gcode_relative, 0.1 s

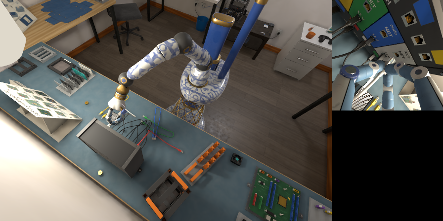R 682 -305 185, 68 -6 -73, 28 -90 34, 5, tips 0 -14 146, 4 2 141, -12 8 146. Base. Camera 915 93 953, -49 -18 -85, -44 89 7

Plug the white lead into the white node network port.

G91 G1 X1.1 Y-0.5 Z-0.3 A0.0 B0.0 C0.0 S0.0
M100 (thumb) 0.0 1.0 -0.9
M100 (index) -1.7 -0.9 -1.7
M100 (middle) 2.2 -2.3 -1.9
